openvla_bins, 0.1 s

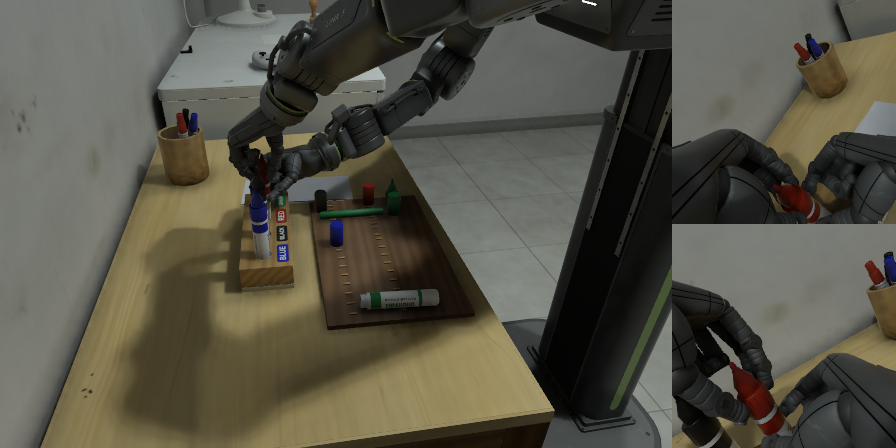R -110 -46 756, -33 76 -56, -93 -18 30, 6, tips 12 25 104, 13 51 105, 5 38 53, -8 35 48, -18 35 43. L -110 -76 729, 4 80 59, 96 14 -25, 15, tips 12 -25 104, 20 -55 106, 5 -52 105, -8 -34 55, -18 -33 50. Base. Camera 1195, -1 -84 -54

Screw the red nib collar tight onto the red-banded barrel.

128 128 128 128 128 128 0 128 128 128 128 128 128 128 128 128 128 128 128 128 128 128 127 128 128 125 148 146 1 128 128 128 128 129 128 128 129 128 128 128 128 128 128 128 128 128 128
